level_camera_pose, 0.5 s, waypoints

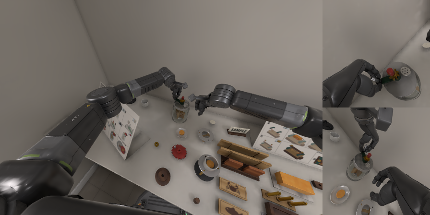R 211 449 406, 0 100 0, 4 0 100, 22, tips 15 28 124, 24 65 125, 6 66 125, -10 40 66, -21 39 59. L 99 473 561, 0 100 0, -60 0 -80, 12, tips 15 -32 124, 23 -59 125, 7 -58 126, -10 -43 56, -22 -42 51. Base. Head 7 46. Camera 650, 0 72 70, 100 0 0
R553612351500600500504500600022t500500500i500500500m500500500r500500500l500500500 L525618390500600500440500420012t500500500i500500500m500500500r500500500l500500500 B500500500 E500500

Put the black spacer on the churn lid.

R553612352500600500504500600023t500499500 L525618390499600500440499420017t500503500i500497500m499497500l501500500 E500499
